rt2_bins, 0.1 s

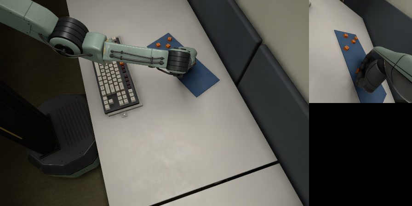R 687 -311 811, 6 -5 -100, 68 73 0, 1, tips 22 41 129, 24 70 132, 7 52 89, -13 48 79. Camera 370 -762 1620, 16 41 -90, 89 -46 -5

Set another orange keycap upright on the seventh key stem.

0 128 128 128 128 128 128 255 128 129 128 128 127 128 128 128 125 128 127 126
